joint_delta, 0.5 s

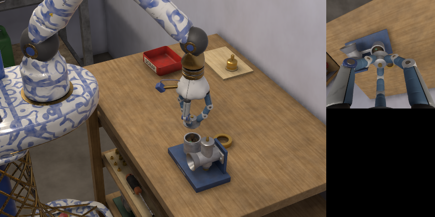R joints 46 29 2 103 -1 48 -84, 388 -328 145, 1 0 -100, 77 64 0, 21, tips 0 -20 145, 16 9 145, -16 9 145. Torso joints 569. Base. Camera -232 -1397 1094, 36 72 -60, 90 -45 0

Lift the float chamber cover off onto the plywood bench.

R426489505606489410588485t500513494i482491490m518491490 B500500500
